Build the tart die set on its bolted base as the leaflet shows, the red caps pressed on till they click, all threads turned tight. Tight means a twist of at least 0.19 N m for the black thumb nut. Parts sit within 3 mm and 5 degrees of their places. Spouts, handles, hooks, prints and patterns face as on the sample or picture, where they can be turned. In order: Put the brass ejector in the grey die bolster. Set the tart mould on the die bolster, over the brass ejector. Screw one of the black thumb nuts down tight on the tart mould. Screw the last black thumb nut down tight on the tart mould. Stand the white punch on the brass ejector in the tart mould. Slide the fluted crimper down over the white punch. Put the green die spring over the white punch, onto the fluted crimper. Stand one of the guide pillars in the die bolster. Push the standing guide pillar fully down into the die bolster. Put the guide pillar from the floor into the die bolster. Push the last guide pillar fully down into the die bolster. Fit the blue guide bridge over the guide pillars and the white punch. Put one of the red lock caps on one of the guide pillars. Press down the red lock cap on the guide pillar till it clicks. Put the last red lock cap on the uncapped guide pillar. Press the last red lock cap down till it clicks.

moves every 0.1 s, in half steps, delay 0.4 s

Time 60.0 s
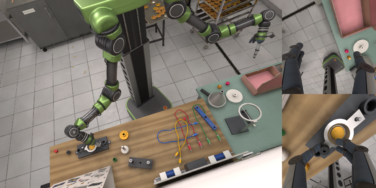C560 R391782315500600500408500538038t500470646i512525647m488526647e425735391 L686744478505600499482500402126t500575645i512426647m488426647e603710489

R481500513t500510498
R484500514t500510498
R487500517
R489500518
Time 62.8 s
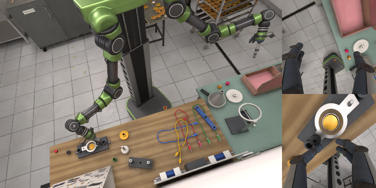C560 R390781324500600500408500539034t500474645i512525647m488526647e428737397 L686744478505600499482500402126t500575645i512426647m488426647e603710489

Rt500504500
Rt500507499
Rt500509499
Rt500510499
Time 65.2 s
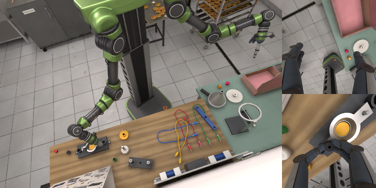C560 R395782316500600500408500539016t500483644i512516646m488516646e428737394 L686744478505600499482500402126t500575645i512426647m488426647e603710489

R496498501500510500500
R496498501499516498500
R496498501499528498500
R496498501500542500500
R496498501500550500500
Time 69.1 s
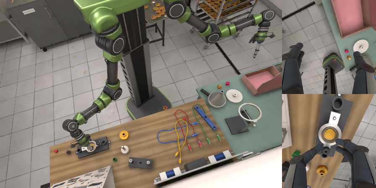C560 R383773313501600500442500581033t500474645i512525646m488524647e425736394 L686744478505600499482500402126t500575645i512426647m488426647e603710489

R376538477499512503500
R390542481499512503500
R417540486
R446532491
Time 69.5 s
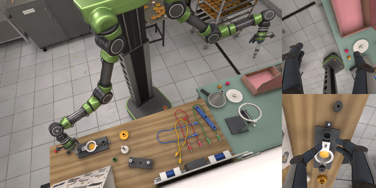C560 R360776308501600500448500585034t500474646i512525647m488525647e411729384 L686744478505600499482500402126t500575645i512426647m488426647e603710489

R472520497
hold
hold
hold
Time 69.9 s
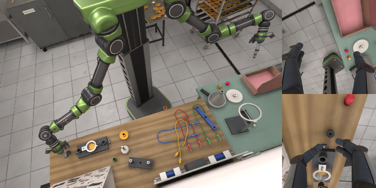C560 R341782305501600500454500589034t500474646i512525647m488525647e397718377 L686744478505600499482500402126t500575645i512426647m488426647e603710489

hold
hold
R500500500
hold
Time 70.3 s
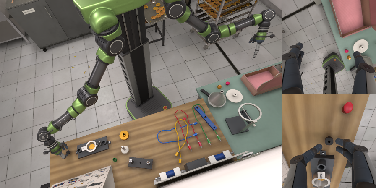C560 R337785304500600500454500589034t500474646i512525647m488525647e394714375 L686744478505600499482500402126t500575645i512426647m488426647e603710489

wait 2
R500510500
R500520500
R502530499
R500532500500502500500t500505500i500495500m500495500
R501532502t500506500i500494500
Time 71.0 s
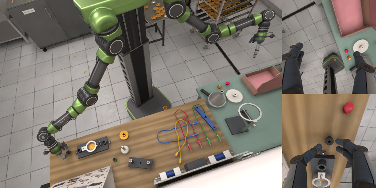C560 R338785304500600500454500589034t500474646i512525647m488525647e394715375 L686744478505600499482500402126t500575645i512426647m488426647e603710489

R499526503t500506500i500494500m500495500
R501518502t500506500i500494500m500495500
R499508503t500506500i500494500m500495500
Rt500503500i500497500m500495500
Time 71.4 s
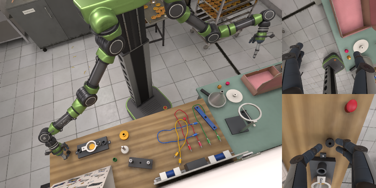C560 R338789304500600500454500589033t500475646i512524647m488524647e393713374 L686744478505600499482500402126t500575645i512426647m488426647e603710489

Rt500503499i500497499m500498499
Rt500508497i500493497m500495498
Rt500513495i500490496m500492497
Rt500514494i500489496m500490497
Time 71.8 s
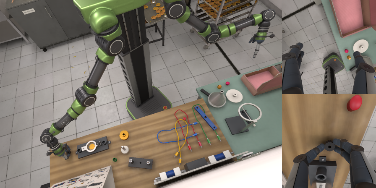C560 R338793304500600500455500589020t500481646i512518647m488519647e393712373 L686744478505600499482500402126t500575645i512426647m488426647e603710489

Ri500489496
hold
Ri500488496m500489496
hold
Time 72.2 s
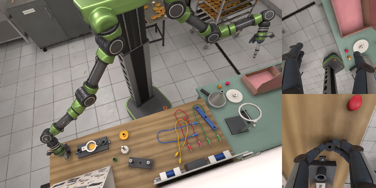C560 R338793304500600500455500589018t500482645i512517647m488518647e393712373 L686744478505600499482500402126t500575645i512426647m488426647e603710489

hold
R500496500
R500490500
R503474501500494500500
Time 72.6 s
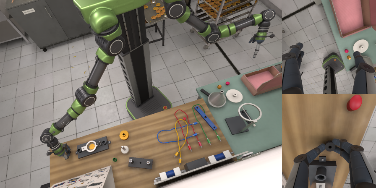C560 R338793304500600500455500589017t500483645i512517647m488518647e393712373 L686744478505600499482500402126t500575645i512426647m488426647e603710489

R506456504500488500500
R515440506500478500500
R528432507499468498500
R543432508499458498500
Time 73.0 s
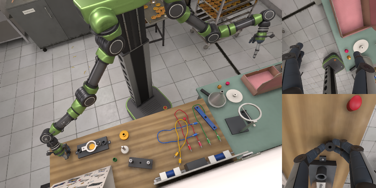C560 R338792304500600500455500589017t500483645i512517647m488517647e393712373 L686744478505600499482500402126t500575645i512426647m488426647e603710489

R555438511499454498500
R566450513500454500500
R572462513500454500500
R579476515500454500500
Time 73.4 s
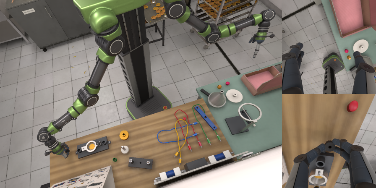C560 R341783304500600500443500582017t500483645i512517647m488517647e395715375 L686744478505600499482500402126t500575645i512426647m488426647e603710489

R581486514501456497500
R581498514501458497500
R576506512501460497500
R561514511500470500500
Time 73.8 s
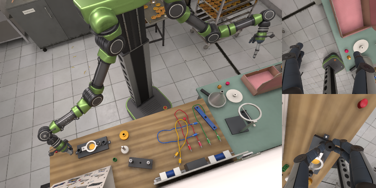C560 R352775306500600500424500564017t500483645i512517647m488517647e401720377 L686744478505600499482500402126t500575645i512426647m488426647e603710489

R543514508500482500500
R523510507500492500500
hold
hold
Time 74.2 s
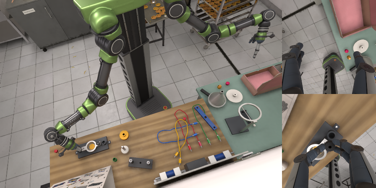C560 R365774308500600500410500544017t500483645i512517647m488517647e408725379 L686744478505600499482500402126t500575645i512426647m488426647e603710489

hold
hold
hold
hold
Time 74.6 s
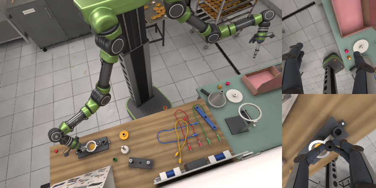C560 R370776309500600500408500539017t500483645i512517647m488517647e411727380 L686744478505600499482500402126t500575645i512426647m488426647e603710489

R498502501
R499506498503500503500
R499510498504500505500
R499512498504500505500
R500514500501500504500
R501516502
R499516503
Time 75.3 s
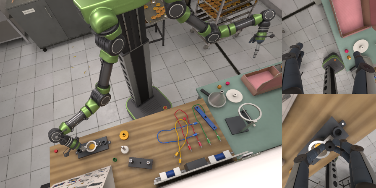C560 R370777308499600501408499539017t500483645i512517647m488517647e411727380 L686744478505600499482500402126t500575645i512426647m488426647e603710489

R499514503
R498510501
hold
hold
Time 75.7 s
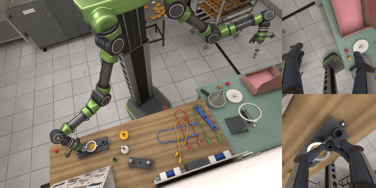C560 R370779308497600502408496539017t500483645i512517647m488517647e412727379 L686744478505600499482500402126t500575645i512426647m488426647e603710489

Rt500512496
hold
hold
R498502501500514500500
R498502501500530500500
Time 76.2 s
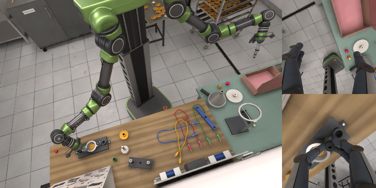C560 R370781308497600502408496539017t500483645i512517647m488518647e412727380 L686744478505600499482500402126t500575645i512426647m488426647e603710489

R497502499500544500500
R497502499500548500500
R497502499500548500500
R497502499500548500500t500509497i500491497m500492497
R497502499500550500500t500503499i500497499m500497499
R497502499500548500500t500499500i500501500m500501500
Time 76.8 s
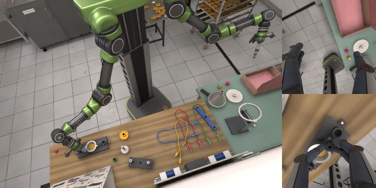C560 R370781308497600502414496551017t500483645i512517647m488518647e413728381 L686744478505600499482500402126t500575645i512426647m488426647e603710489

R498502501500540500500t500498500i500502500m500502500
R498504501500530500500t500497500i500503500m500503500
R495506510t500496500i500504500m500503500
R488506515t500493500i500508500m500506500
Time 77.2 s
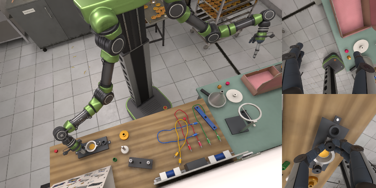C560 R370781308498600503431496572018t500483645i512517647m488518647e415730384 L686744478505600499482500402126t500575645i512426647m488426647e603710489

R475504515498498501500i500506500m500504500
R463502509498494501500t500496500i500503500
R455500511499490498500t500498500
R456498519499488498500
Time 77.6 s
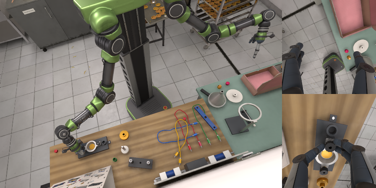C560 R369781308499600504446496584024t500480645i512521647m488521647e417732386 L686744478505600499482500402126t500575645i512426647m488426647e603710489

R465498533500488500500
R476498542500488500500t500505500
R497498546500488500500t500507499
R516500545499488498500t500508499
